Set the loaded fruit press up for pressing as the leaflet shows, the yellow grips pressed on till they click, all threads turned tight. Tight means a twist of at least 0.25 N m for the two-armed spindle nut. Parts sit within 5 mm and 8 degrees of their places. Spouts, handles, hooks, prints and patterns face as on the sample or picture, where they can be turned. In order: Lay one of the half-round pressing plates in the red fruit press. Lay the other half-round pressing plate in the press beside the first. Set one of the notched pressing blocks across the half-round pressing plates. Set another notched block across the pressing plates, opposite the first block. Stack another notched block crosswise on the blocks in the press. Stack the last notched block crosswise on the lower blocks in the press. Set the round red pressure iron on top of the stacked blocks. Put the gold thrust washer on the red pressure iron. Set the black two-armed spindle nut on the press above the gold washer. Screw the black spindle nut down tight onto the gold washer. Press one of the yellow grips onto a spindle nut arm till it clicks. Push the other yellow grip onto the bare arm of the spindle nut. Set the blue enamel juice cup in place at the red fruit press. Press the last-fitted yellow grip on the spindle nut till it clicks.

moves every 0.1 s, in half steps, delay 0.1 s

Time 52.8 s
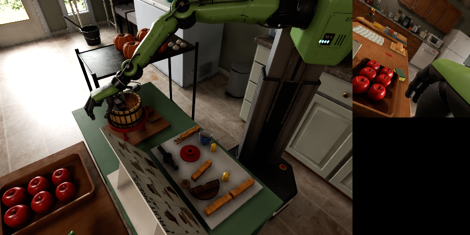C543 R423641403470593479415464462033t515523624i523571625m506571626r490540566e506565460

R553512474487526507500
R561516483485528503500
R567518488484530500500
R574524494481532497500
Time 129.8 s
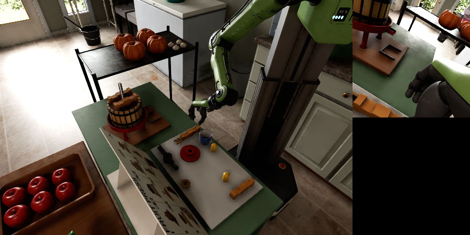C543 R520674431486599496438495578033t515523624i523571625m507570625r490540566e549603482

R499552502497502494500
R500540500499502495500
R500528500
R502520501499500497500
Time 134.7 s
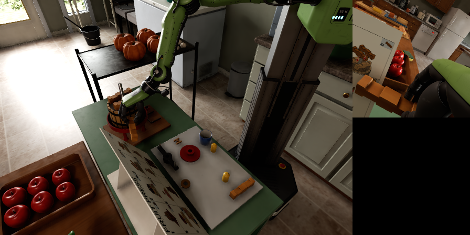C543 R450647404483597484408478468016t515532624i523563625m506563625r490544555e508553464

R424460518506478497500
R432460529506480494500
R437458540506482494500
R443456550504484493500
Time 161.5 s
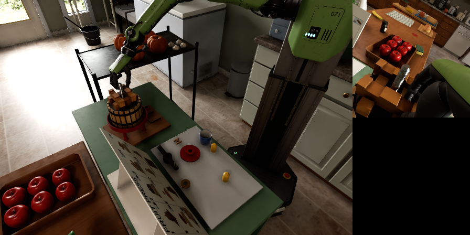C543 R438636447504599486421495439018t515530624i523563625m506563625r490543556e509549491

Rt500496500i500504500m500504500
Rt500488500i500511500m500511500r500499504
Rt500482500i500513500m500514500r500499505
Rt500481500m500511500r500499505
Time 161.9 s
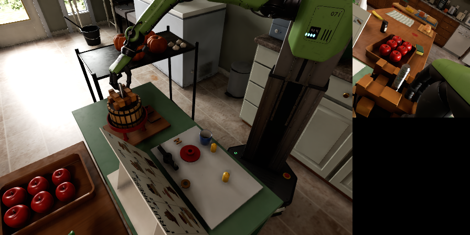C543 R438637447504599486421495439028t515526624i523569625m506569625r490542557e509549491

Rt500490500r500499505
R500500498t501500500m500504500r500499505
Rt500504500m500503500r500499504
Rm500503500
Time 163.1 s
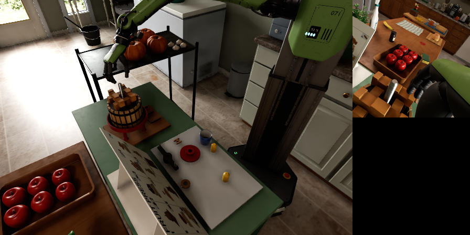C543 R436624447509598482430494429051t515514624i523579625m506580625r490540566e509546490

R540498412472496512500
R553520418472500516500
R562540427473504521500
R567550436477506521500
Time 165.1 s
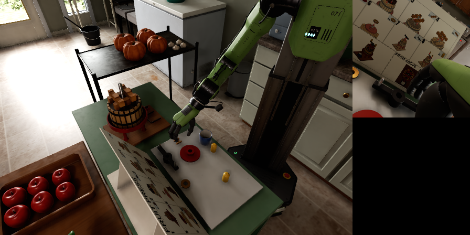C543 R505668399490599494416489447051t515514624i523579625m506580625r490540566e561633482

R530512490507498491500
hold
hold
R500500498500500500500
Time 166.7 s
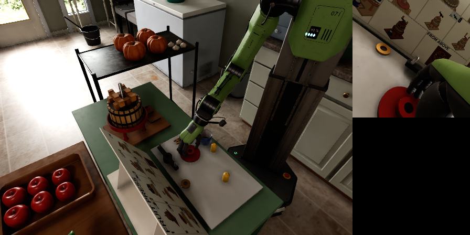C543 R512687397500600500419500442051t515514624i523579625m506580625r490540566e569637475

R500502500500500500500
R500500500
hold
Rt500503500i500497500m500497500
Rt500505500i500495500m500495500
hold
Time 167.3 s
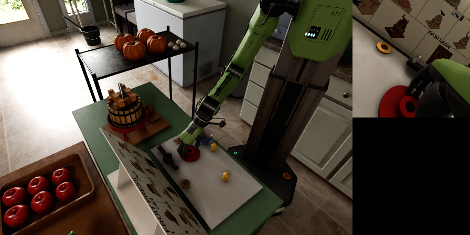C543 R512688397500600500419500442048t515515624i523578625m506578625r490540566e569637475

Rt500504500i500495500m500495500
Rt500504500i500495500m500495500
Ri500495500m500495500
Rt500503500i500495500m500495500
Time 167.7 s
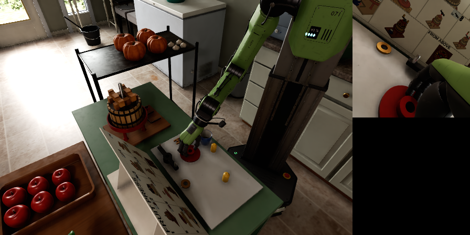C543 R512688397500600500419500442036t515520624i523572625m506572625r490540566e569637475

Rt500504500i500495500m500495500
Rt499500500i501500500m500501500
Rt501513497i499493498m500494498r500500499
Rt502529492i498486496m500487495r500500497
Rt504540484i497479493m499480492
Rm499481492r500500497
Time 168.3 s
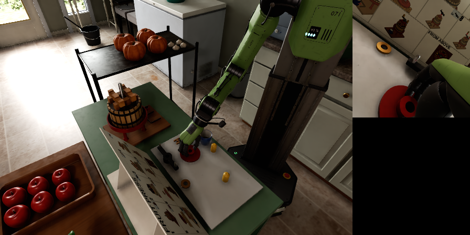C543 R512688397500600500419500442030t515524624i523569625m506568625r490540564e569637475

Rt505539483i498477492m499479491r500500497
hold
Rr500500497
hold
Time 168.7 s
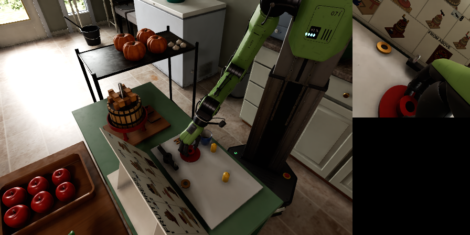C543 R512688397500600500419500442029t515525624i525569625m506568625r490540560e569637475

Rt505539483r500501497
R500488498
R500472500
R498446500500504502500t505539483r500501499
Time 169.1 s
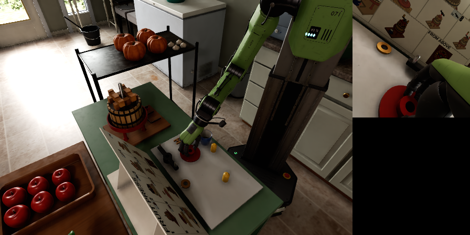C543 R512687397500600501419500442028t515525624i526568625m505568625r490541557e569637475

R498420500500506502500
R483404504501512504500
R466400510501520504500t505539483r500501499
R447406517502528502500
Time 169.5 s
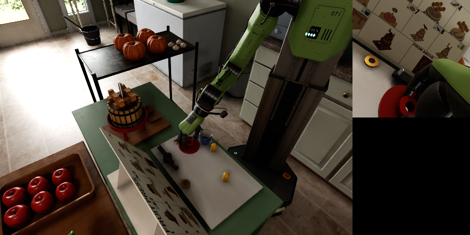C543 R510671397498600501415499447028t516525624i526568625m505568625r490542557e565635476

R435414522503534504500
R428418527503536504500
R426420529505536505500
R425422533505536505500
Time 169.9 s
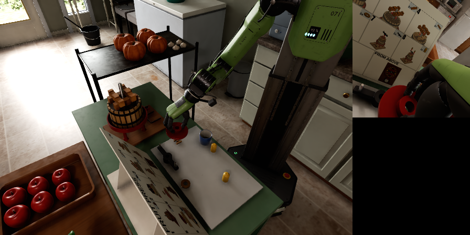C543 R496654402496600504405497469028t516524624i526568625m505567625r490543556e552630474

R425424535505538505500
R423424536503538504500
R423424536503538504500
R422426538504538503500
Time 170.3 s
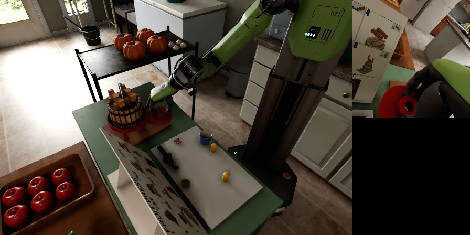C543 R480639409494600508400495496028t517524624i526568625m505567625r490543556e538622469

R422428540502538502500
R422432542500538502500
R422436544498538500500
R423440546496538499500
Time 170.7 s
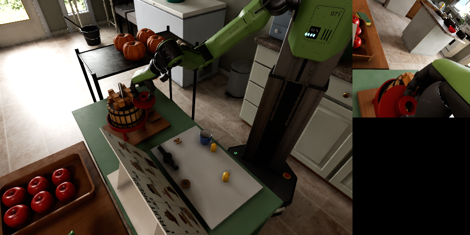C543 R464625417496599510403494523028t517524624i526568625m505567625r490543556e526612464

R427444549494538499500i495477492
R431452551492538499500
R432460554492536501500
R440470555492534501500
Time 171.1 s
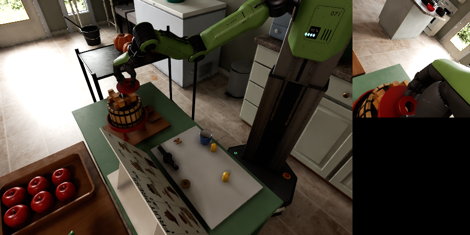C543 R448615427500600506413497549028t517524624i525568625m505567625r490543556e518600461

R449480550490532501500
R467500534494522503500
R486518518497512504500
R497526506500506502500
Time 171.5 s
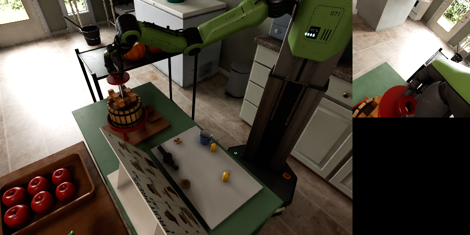C543 R439613435500600500424500565028t517524624i525568625m505567625r490543556e513592460

R502520500t502540483
R502510500
hold
hold
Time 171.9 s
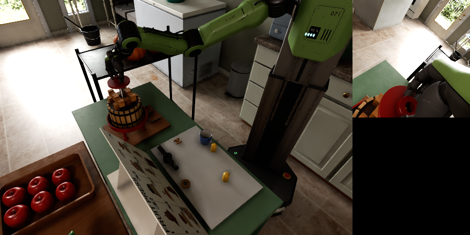C543 R438618436500600500425500567028t516524624i525568625m505567625r490543556e514594461

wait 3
R504496499
hold
hold
R502494500
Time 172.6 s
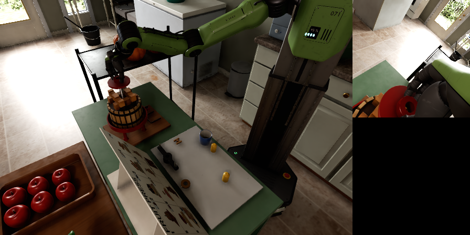C543 R439618435500600500425500567028t516524624i525568625m505567625r490543556e514594461

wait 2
R502498502500502500500
R502502502500504502500
R502506502500504502500
R502506500
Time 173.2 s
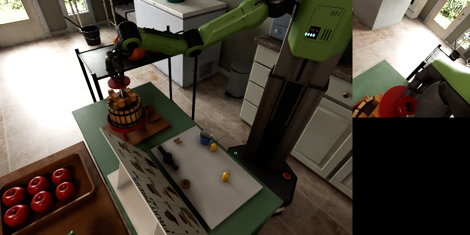C543 R439618436499600500426500568028t516524624i525568625m505567625r490543556e514594461

R502506500
R502506500
R502506500
R502508500500502500500
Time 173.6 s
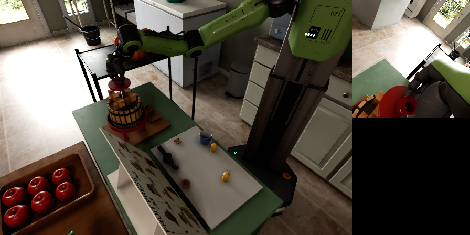C543 R439620436499600500427500568028t516524624i525568625m505567625r490543556e515595461

R502508500
R502508500
R502506498
R502506500t502540483m501481492
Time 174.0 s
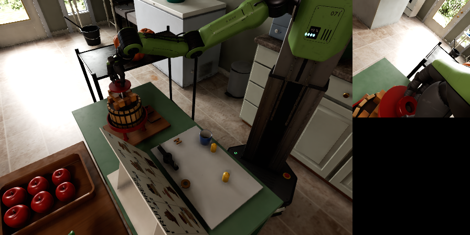C543 R439623436499600500427500569028t516524624i525568625m505567625r490543556e515596461

R502506500
R502506500
R502508500
R502508500
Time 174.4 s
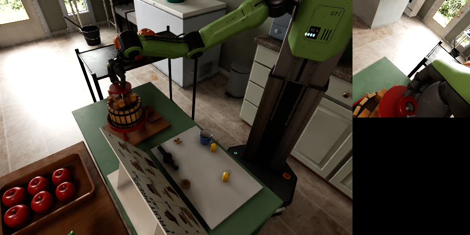C543 R439625436499600500427500569028t514524624i525568625m507568626r490543556e516597461

R502506500
R502506500
R502506500
R502506500t505539483i495476491
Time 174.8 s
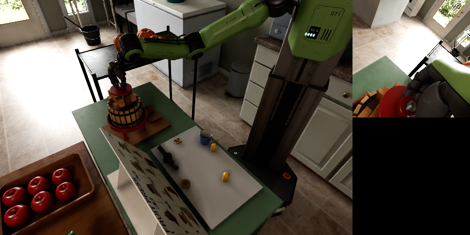C543 R439627436499600500427500569028t514524624i525568625m507568626r490543556e516597461

R502506500
R502506498
R502506498
R502504500t506540483i497477492
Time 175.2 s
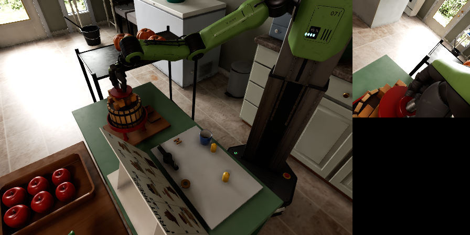C543 R439630436499600500427500569029t514524624i523568625m507568625r490543556e516598461

hold
hold
R500502500t502524493i498487496m499489496
Rt499502500i500498500m500499500
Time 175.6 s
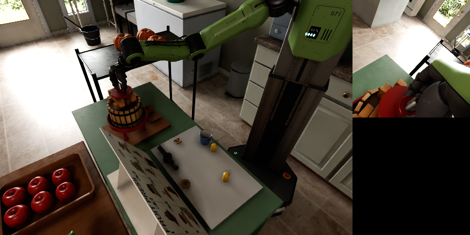C543 R439630436499600500427500569029t515524624i523568625m507568625r490543556e517599462

Rt499499500i500501500m500501500
Rt499498500i500502500m501503500
Rt500497500i500503500m500504500
Rt500494499i500507500m500507500r500499502
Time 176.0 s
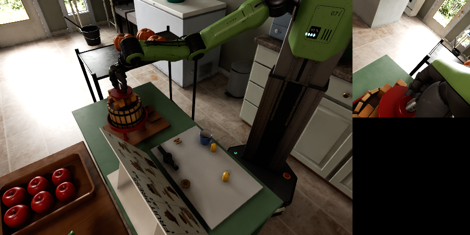C543 R439630436499600500427500569034t515521624i523571626m507570626r490543556e517598462

Rt500493500i501507500m500508500r500499505
Rt500496500i501504500m499508500r500497506
Rt500500501i501502500r500498506
Rt501502500r500499505
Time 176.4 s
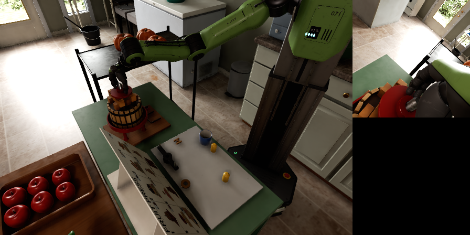C543 R439630436499600500427500569048t514515624i524577626m506578625r490541561e517599461

R500494500t501503500i500499500m499500500r500500504
R500482500t501508499i500496499m500497499r500500502
R500464500t501516497i499492498m500492498r500501498
R500448500t500499500i499500500m501498500r500500501
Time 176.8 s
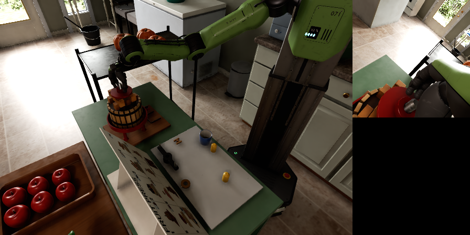C543 R439628436499600500427500569041t515520624i524575625m506578625r490540565e516598461

R500444500i500503501r500500501
R500452498
R500466498500498500500
hold
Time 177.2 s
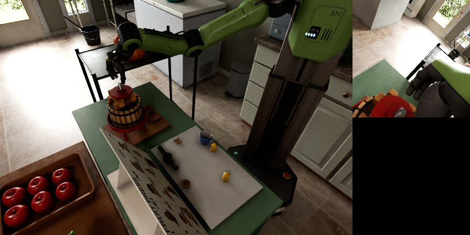C543 R439618436499600499427500569043t515518624i523576626m507576625r490540566e514594461

R500496500500500500500
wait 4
R500502500
hold
hold
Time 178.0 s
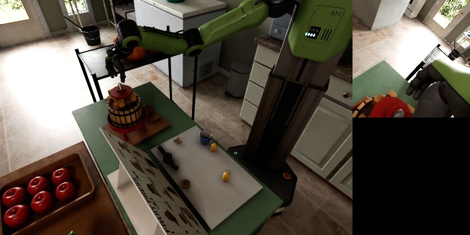C543 R439617436499600499427500568044t515518624i524576626m507576625r490540566e514594461

hold
Ri500501500m500499500
Rt500494501i499508501m499490495
Rt500484501i496518501m498478482
Rt500475500i495525499m499471463
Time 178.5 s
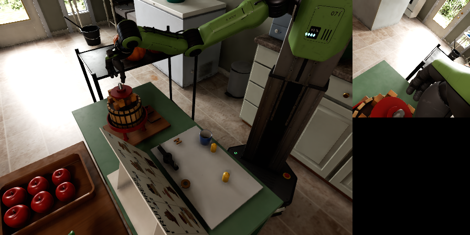C543 R439617436499600499427500568046t515514625i523581626m506570622r490540566e514594461

Rt500476498i494521497m501478460
Ri495512497m501490470
hold
Rm500500494
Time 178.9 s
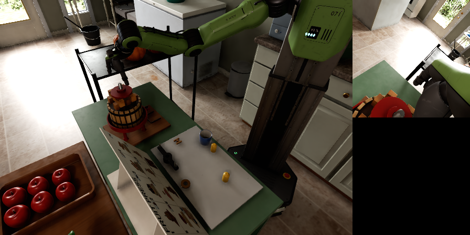C543 R439617436499600499427500568070t515489623i516605624m506544578r490540566e514594461

hold
R504504503t500512501i500493501
R511512509504502503500t500516500i500488501
R521524521507504505500t500515498i500488501
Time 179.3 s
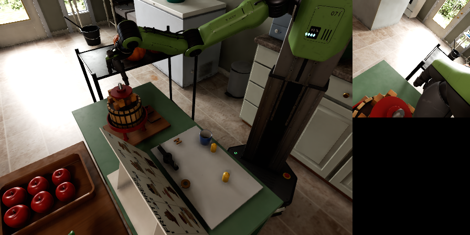C543 R439618436499600500427499569063t515494624i515600626m506544575r490540566e514594461

R536538531513506506500t500511493i500492499
R549554539515510506500t501512485i500491489
R557570540513512506500t501509486i500489484
R560584538509516505500t500504491i501491484
